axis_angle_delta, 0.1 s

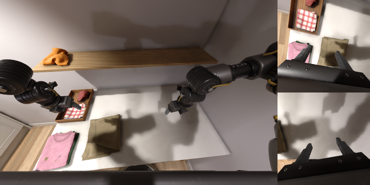R 427 -214 1021, 20 6 -98, 26 -97 -1, 80. L 415 386 1071, 28 3 -96, 9 -100 0, 80. Base. Head 0 48. Camera 129 0 1524, 67 0 -74, 0 -100 0

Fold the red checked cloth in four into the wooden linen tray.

done
